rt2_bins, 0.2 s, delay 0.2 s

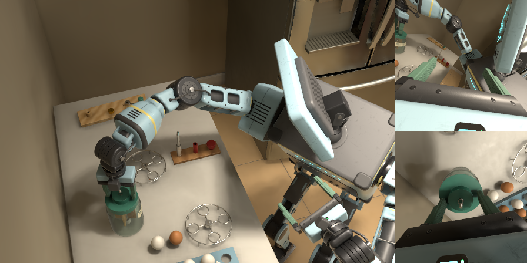R 623 -451 176, 0 0 -100, -53 84 0, 73. L 409 44 368, -40 -91 -7, -86 35 36, 110. Base. Camera 1109 263 1372, -52 -42 -74, -62 79 -1

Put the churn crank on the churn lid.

0 110 124 144 127 132 136 94 128 128 128 128 128 128 0 128 128 128
